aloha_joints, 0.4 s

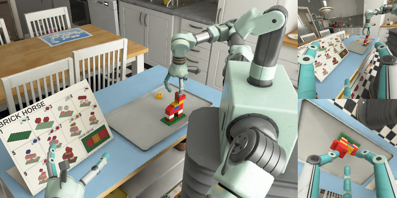R joints 38 97 -42 133 -119 101 131, 281 -436 990, 0 0 -100, 56 83 0, 47, tips 0 -32 147, 28 16 146, -27 16 146. L joints 33 39 2 93 -96 109 -155, 486 232 1116, 11 -98 -14, -91 -16 38, 142, tips 0 82 147, 71 -41 147, -71 -41 147. Torso joints 399. Base. Camera 203 729 1676, 15 -83 -54, -98 -19 1
[0.579, 0.677, 0.042, 1.625, -1.682, 1.898, -2.698, 1.00, 0.000, 0.082, 0.147, 0.071, -0.041, 0.147, -0.071, -0.041, 0.147, 0.667, 1.696, -0.730, 2.317, -2.084, 1.757, 2.284, 0.33, 0.000, -0.032, 0.147, 0.028, 0.016, 0.146, -0.027, 0.016, 0.146, 0.399, 0.000, 0.000, 0.000]

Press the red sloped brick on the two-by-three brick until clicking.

[0.579, 0.677, 0.042, 1.625, -1.682, 1.898, -2.698, 1.00, 0.000, 0.082, 0.147, 0.071, -0.041, 0.147, -0.071, -0.041, 0.147, 0.659, 1.661, -0.718, 2.323, -2.115, 1.784, 2.303, 0.34, 0.000, -0.032, 0.147, 0.028, 0.016, 0.147, -0.028, 0.016, 0.146, 0.399, 0.000, 0.000, 0.000]
